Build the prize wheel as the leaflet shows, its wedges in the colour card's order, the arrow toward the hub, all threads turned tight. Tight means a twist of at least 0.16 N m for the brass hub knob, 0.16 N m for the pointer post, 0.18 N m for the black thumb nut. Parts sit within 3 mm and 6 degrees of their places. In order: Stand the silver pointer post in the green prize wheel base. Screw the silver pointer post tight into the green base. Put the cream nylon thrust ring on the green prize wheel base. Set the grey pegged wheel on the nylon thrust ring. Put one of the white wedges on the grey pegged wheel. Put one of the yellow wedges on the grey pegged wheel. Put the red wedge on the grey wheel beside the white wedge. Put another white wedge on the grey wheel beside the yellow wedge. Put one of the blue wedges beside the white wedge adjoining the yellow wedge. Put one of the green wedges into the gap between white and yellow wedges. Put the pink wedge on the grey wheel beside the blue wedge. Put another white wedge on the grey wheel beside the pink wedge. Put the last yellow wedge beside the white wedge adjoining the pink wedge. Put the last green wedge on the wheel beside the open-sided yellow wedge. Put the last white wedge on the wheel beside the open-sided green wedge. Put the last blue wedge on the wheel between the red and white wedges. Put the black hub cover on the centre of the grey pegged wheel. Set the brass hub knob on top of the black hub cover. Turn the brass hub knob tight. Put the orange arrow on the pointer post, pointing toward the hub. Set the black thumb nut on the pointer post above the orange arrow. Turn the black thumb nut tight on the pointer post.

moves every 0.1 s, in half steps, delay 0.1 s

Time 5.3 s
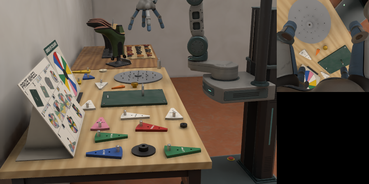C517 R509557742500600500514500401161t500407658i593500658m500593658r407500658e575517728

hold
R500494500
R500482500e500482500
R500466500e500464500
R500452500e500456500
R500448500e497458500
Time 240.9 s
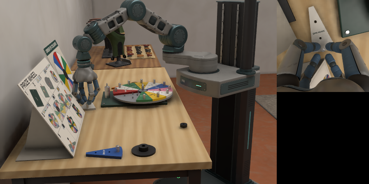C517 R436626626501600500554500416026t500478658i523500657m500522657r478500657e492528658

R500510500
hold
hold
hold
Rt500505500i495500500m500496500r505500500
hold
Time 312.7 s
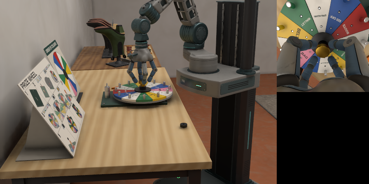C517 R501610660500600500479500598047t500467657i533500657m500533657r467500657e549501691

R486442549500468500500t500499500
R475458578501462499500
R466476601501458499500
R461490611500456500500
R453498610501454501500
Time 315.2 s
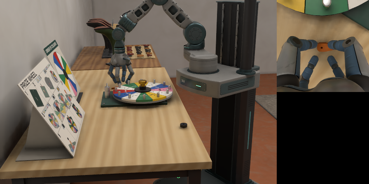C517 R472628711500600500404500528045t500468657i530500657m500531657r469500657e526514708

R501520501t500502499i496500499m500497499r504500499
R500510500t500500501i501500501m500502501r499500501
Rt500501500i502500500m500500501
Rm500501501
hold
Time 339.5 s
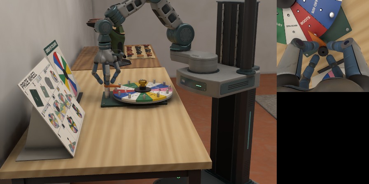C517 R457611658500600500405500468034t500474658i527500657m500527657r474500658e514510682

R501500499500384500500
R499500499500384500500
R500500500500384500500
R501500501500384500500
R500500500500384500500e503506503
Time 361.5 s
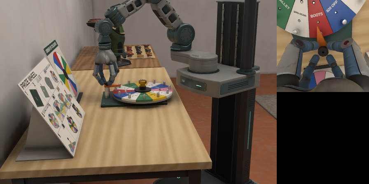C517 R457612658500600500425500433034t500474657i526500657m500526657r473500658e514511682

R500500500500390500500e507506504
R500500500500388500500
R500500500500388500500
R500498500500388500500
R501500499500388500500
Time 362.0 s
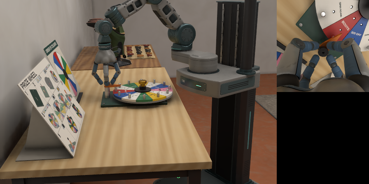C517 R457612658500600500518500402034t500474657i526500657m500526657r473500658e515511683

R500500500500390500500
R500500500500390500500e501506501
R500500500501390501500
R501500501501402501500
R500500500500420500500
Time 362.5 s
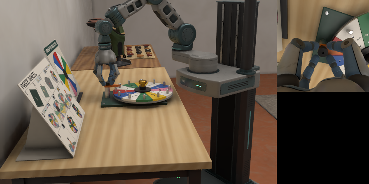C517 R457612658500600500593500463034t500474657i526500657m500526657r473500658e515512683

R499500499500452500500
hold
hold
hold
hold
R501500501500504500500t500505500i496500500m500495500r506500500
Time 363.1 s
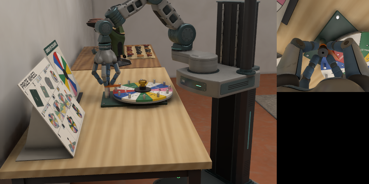C517 R457612658500600500600500491034t500474657i526500657m500526657r473500658e515512682

R500500500500506500500
R500500500500512500500t500505500i496500500m500495500r506500500
R500500500500520500500t500505500i496500500m500495500r501500499
R500500500500538500500t500501500i496500500m500500499r500500499
R500500500500560500500i495500500m500500499
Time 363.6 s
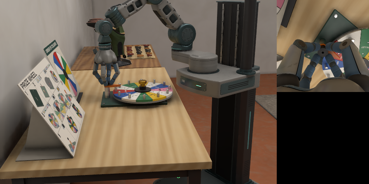C517 R457612658500600500598500482025t500478658i522500657m500522658r477500658e515511682

R500500500500586500500t500504498i497500499m500494498r506500498e501504501
R500500500500606500500t500509496i491500495m500486495r513500495
R500500500500616500500t500513494i484500491m500480491r519500491
R500500500500618500500t500514494i483500491m500480490r520500491
R500500500499620501500t500513494r518500491
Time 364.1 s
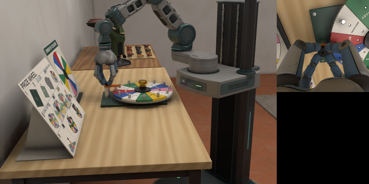C517 R457612658500600501555500417023t500480657i520500657m500521658r479500657e515511682

R500500500499620501500e503500503
R500498500500618500500
R500498500500618500500i483500491
R497500500500620500500
R499498501500620500500e497504500
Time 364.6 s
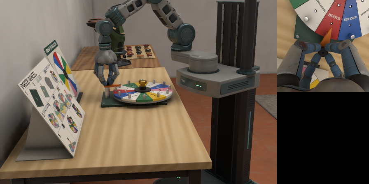C517 R457612658500600500451500413022t500480657i520500657m500521658r479500657e515511682

R499498501500618500500
R499500501499618501500
R499500501499620501500
R499498501500620500500
R499498501500618500500e501502501
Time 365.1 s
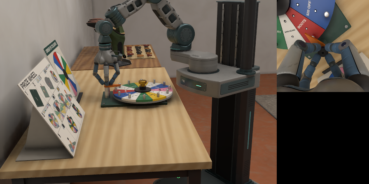C517 R457612657500600500400500503022t500480657i520500657m500521657r479500657e515510682

R499500501500618500500
R500498503499620501500
R499500501500620500500
R500500503500620500500
R500498503500620500500
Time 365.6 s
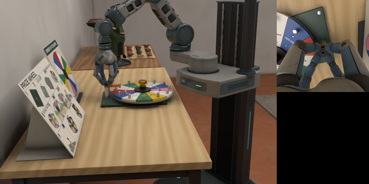C517 R457612657500600500456500590022t500480657i520500657m500521658r479500657e514510681

R500500503500620500500e503500503
R500500500500476500500
hold
hold
hold
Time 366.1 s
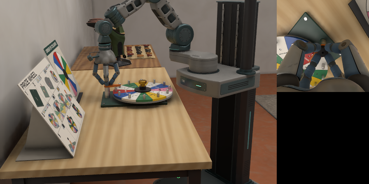C517 R457612657500600500489500599022t500480657i520500657m500521657r479500657e514510681

hold
R500500500500506500500
R500500500500516500500
R500500500500520500500
R500500500500520500500
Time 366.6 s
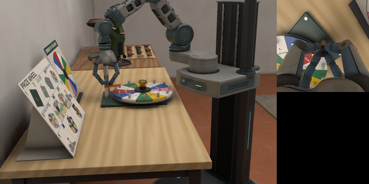C517 R457612657500600500494500600022t500480657i520500657m500521657r479500657e514510681

R500500500500520500500
R500500500500520500500
hold
hold
R500500500500502500500
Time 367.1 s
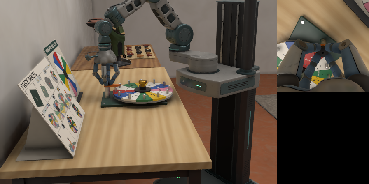C517 R457612657500600500509500600022t500480657i520500657m500521657r479500657e514509681

hold
R500500500500504500500
R500500500500514500500
R500500500500522500500
R500500500500518500500
hold
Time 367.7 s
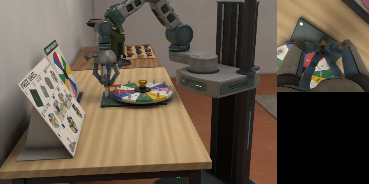C517 R457612657500600500518500598022t500480657i520500657m500521657r479500657e514509681

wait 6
Rt500506497i491500496m500490496r509500496
Rt500501500i499500500m500501500r499500500
Rt500498500i502500500m500502500r498500500
R501502501t500496500i504500500m500504500r496500500
R501502501t500489499i511500499m500509499r490500499
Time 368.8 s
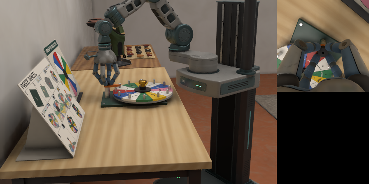C517 R457612657500600500520500598027t500478658i522500657m500524658r476500658e514509681

Rt500482499i521500500m500518499r483500500
Rt500484500i516500500m500514500r486500500
Rt500491500i509500500r492500500
Rt500498500
hold
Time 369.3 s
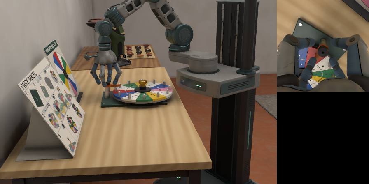C517 R457612657500600500520500598061t500460657i540500657m500539658r461500657e514509681

R500492500
R500476500
R500460511
R499450528
R497444552
R496442572
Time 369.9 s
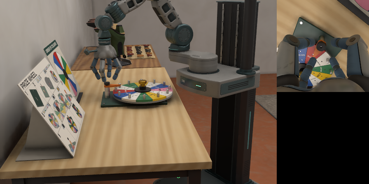C517 R457605660500600500520500598061t500460657i540500657m500540658r461500657e517507684

R495442585
R494444590
R496450586
R498460576
R497468561
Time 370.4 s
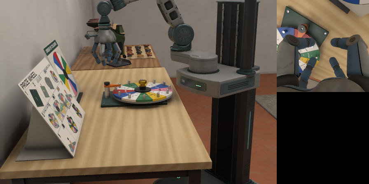C517 R456590682500600499520501598061t500460657i540500657m500540658r461500657e524503694

R496476545
R498484530
hold
hold
R499500499
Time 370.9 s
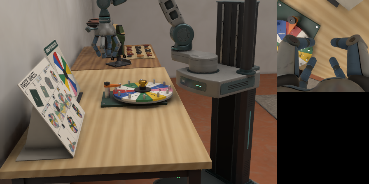C517 R456584693500600500520500598061t500460657i540500657m500540658r461500657e526502697

hold
R500500500
hold
hold
hold
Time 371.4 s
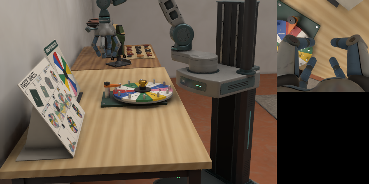C517 R456584692500600500520500598061t500460657i540500657m500540658r461500657e525502697

hold
hold
hold
hold
hold
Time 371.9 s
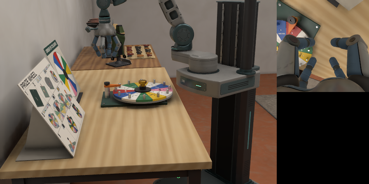C517 R456584692500600500520500598061t500460657i540500657m500540658r461500657e525502697

done
